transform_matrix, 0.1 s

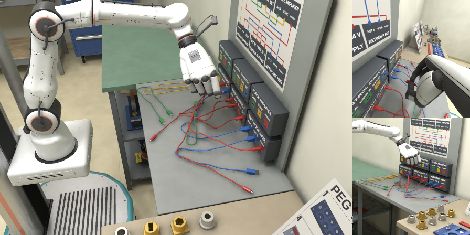R 690 -103 179, 37 -3 -93, -3 -100 2, 0, tips 25 54 155, 26 79 156, 9 64 89, -14 61 79, -32 60 72. Base. Camera 428 -953 775, 11 78 -62, 99 -16 -3
matrix: 0.930 -0.034 0.367 0.690 -0.025 -0.999 -0.031 -0.103 0.367 0.020 -0.930 0.179; gripper: 0.000; thumb: 0.025 0.054 0.155; index: 0.026 0.079 0.156; middle: 0.009 0.064 0.089; ring: -0.014 0.061 0.079; little: -0.032 0.060 0.072
base: 0.000 0.000 0.000

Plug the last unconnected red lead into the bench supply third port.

matrix: 0.932 -0.020 0.362 0.693 -0.016 -1.000 -0.014 -0.072 0.362 0.007 -0.932 0.149; thumb: 0.028 0.077 0.141; index: 0.031 0.058 0.143; ring: -0.014 0.061 0.078; little: -0.031 0.060 0.072
